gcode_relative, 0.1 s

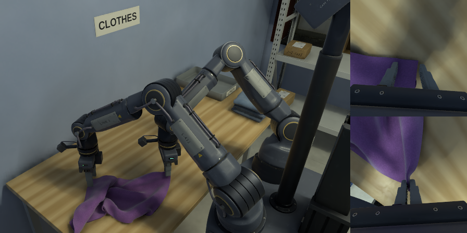R 359 135 58, -3 1 -100, 76 -64 -3, 5. L 575 309 28, -3 5 -100, 62 -79 -5, 45. Base. Camera -135 801 842, 48 -68 -55, -80 -59 3

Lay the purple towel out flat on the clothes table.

T1 G91 G1 X0.0 Y0.0 Z0.0 A0.0 B0.0 C0.0 S6.2
T2 G91 G1 X0.2 Y0.7 Z-0.6
